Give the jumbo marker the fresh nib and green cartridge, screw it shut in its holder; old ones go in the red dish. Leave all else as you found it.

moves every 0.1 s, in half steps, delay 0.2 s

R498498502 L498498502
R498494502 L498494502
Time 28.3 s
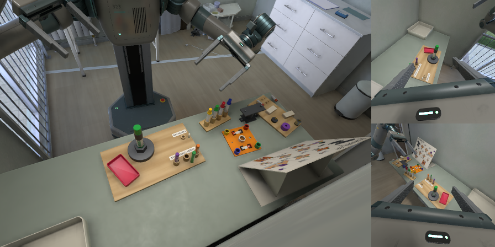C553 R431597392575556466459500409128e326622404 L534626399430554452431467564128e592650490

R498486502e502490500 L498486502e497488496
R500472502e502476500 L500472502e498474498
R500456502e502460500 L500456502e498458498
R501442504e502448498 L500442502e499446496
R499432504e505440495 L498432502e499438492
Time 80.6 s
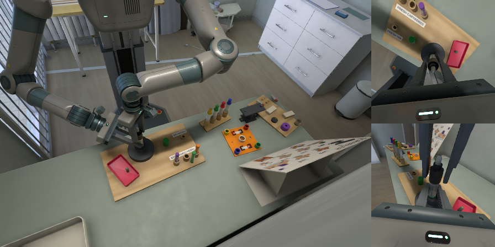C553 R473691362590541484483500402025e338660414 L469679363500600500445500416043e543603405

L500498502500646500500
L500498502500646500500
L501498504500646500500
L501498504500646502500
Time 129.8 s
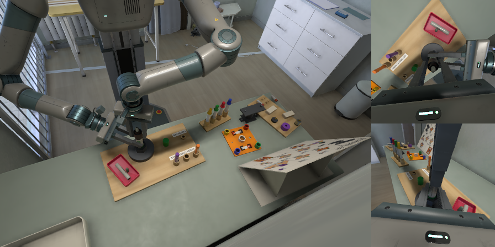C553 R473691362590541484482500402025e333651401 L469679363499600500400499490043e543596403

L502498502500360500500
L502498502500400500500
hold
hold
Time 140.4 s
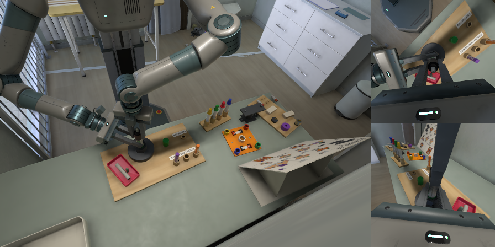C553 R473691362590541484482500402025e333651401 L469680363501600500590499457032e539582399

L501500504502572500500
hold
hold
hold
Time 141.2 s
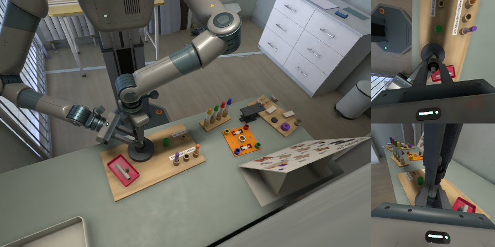C553 R473691362590541484482500402025e333651402 L469680363501600500565499424037e539581398

hold
L502498502500488500500
L502498502500452500500
L502498502500410500500
L502498502500380500500
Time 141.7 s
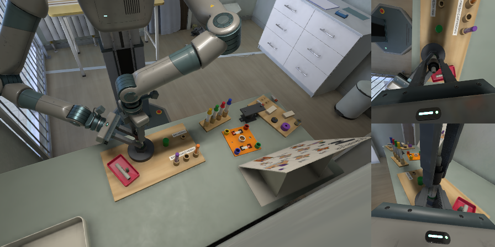C553 R473691362590541484482500402025e333651401 L469680363501600500570499429043e539581398

L500498502500366500500e502508502
L500498502500362500500
L500498502498360500500
L500498502498360500500
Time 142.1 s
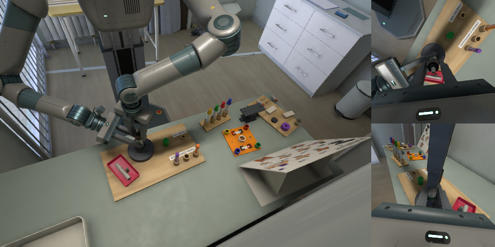C553 R473691362590541484482500402025e333651401 L469680363501600501598499480043e540583399

L503498504498360500500
L501498504500360500500
L501498504500360500500
L500498502500360500500
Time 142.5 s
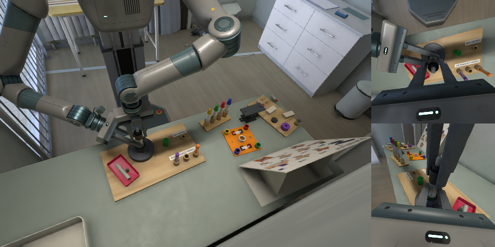C553 R473691362590541484482500402025e333652401 L469680363500600500584499555043e540585399

L500498502500360500500
L500498502500360500500
L500498502500358500500
L500498502498358500500e505516505
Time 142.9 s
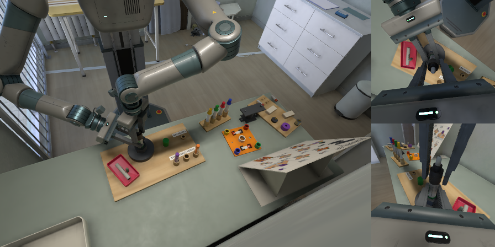C553 R473691362590541484482500402025e333652401 L469680363500600501521499598043e541588400

L502498502498360500500
L503500504498360500500
L502500502500360500500
L500498502500360500500
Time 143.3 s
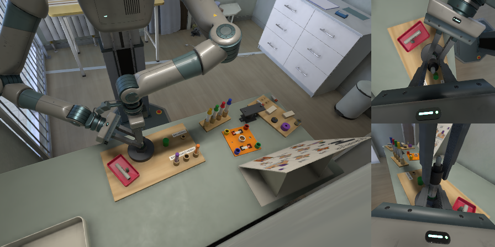C553 R473691362590541484482500402025e333651401 L469680363500600500438500579043e542591401

L500498502500360500500
L500498502500360500500
L500498502500360500500
L500498502500360500500
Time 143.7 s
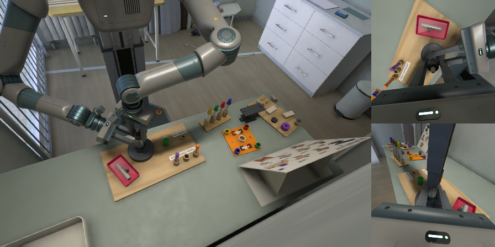C553 R473691362590541484482500402025e333651401 L469680363499600500403499522043e543595402

L501498504500360500500e499524506
L501498504500360498500
L503498504500370498500
L502500502500408498500
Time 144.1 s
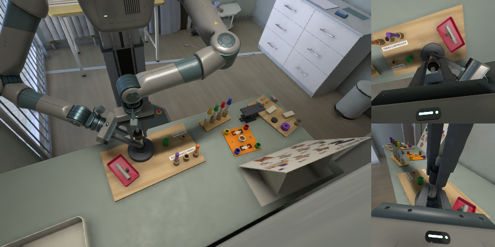C553 R473691362590541484482500402025e333651401 L469680363499600500420500440043e543600404

L500498502498448500500
hold
L500498502500494500460
L500498502500500500460
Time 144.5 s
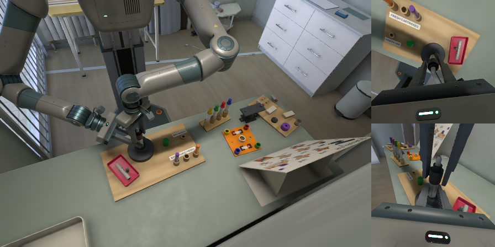C553 R473691362590541484482500402025e333651401 L469680363500600500450500413043e543602404

L500498502500500500460
L500498502500502500490
L500498502500510500500
L500498502500548500500
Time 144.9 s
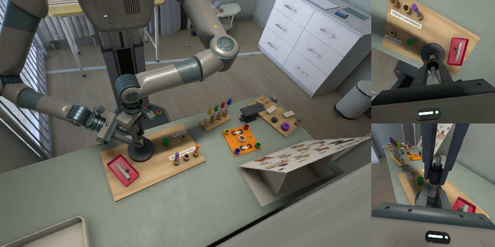C553 R473691362590541484482500402025e333651401 L469680363500600500451500413031e543602404

L500498502500588500500
L500498502500620500500
L500498502500634500500
L500498502498638502500
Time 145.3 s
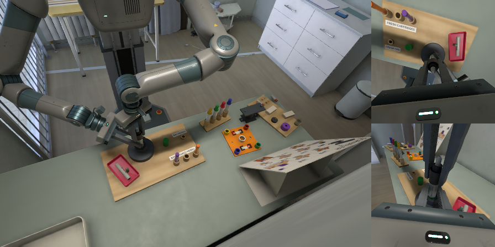C553 R473691362590541484482501402025e333651401 L469680363500600500417500444031e542600404

L500498502498640502500
L500498502498640502500e499472492
L500498502500640500500
L500498502500638500500
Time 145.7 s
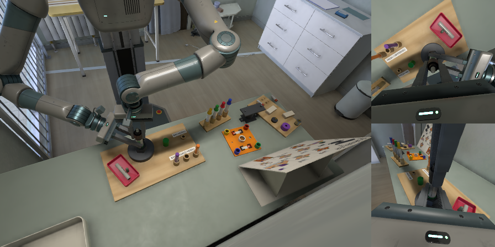C553 R473691362590541484482500402025e333651401 L469680363500600500400500508031e543596403

L500498502500638500500
L500500502500638502500
L500500502500640502500
L500500502500640502500
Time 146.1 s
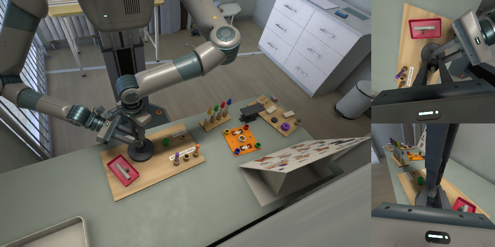C553 R473691362590541484482500402025e333651401 L469680363500600501441500581031e542592401

L501500504500640502500
L501500504500640502500e493478493
L501500504500636502500
L501500504500622502500
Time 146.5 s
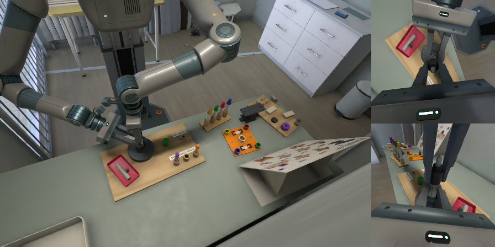C553 R473691362590541484482500402025e333651402 L469680363500600501505499600031e541589400

L499498504500606500500
L499498504500596500500
L499498504500586500500
L501498504500562502500
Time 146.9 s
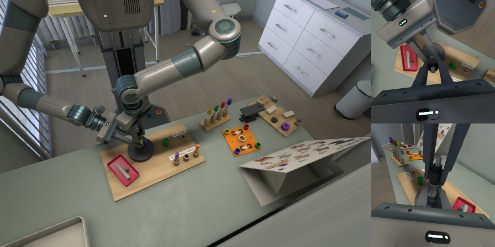C553 R473691362590541483481500402025e333652402 L469681363501600500563499578031e540586399

hold
hold
hold
hold
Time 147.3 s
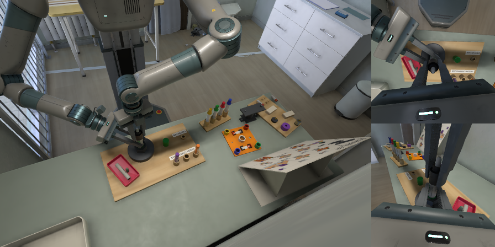C553 R473691362590541483481500402026e334652403 L469680363500600501581500559032e541585399

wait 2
L502498502500502500516
hold
L500498502
hold
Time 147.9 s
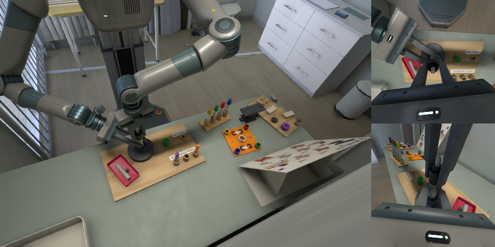C553 R473691362590541483482500402026e333651402 L469681363500600501581500559048e541585399

L500496502
L500484502
L500466502
L501438504
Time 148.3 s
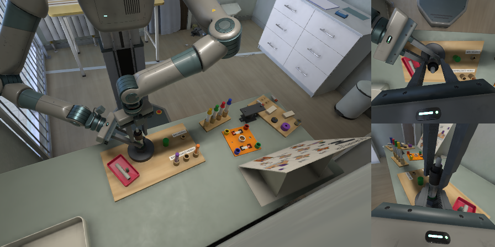C553 R473691362590541484482500402026e333651401 L469680363500600501581500558048e541585399

L501416504500496500500
L501402504500480500500
L505402505500456498500
L517418510500422498500
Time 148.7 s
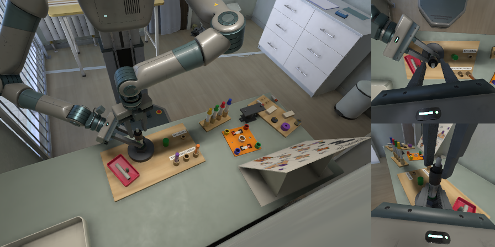C553 R473691362590541484482500402026e333651401 L469667363500600501578500562048e542578399

L532438516500394498500e532458516
L551462521500374500500e550474526
L568480527500364500500e559484532
L579492532500360500500e570492541
